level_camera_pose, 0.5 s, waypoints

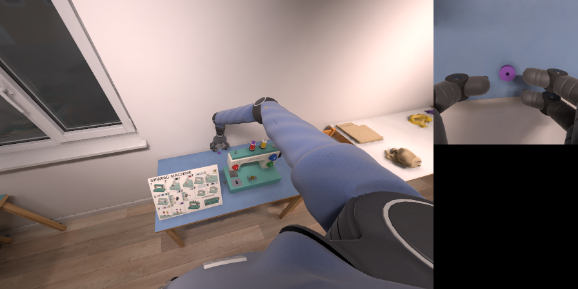R 24 950 872, 0 100 3, -100 0 -8, 38, tips 0 -31 158, 15 29 160, -15 30 160. Base. Head -20 45. Camera 1744, 0 71 70, 100 0 0
R506738468500600503400500492038t500500500i500500500m500500500 B500500500 E500500

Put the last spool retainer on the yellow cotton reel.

R505751470500600503400500492038i500501500
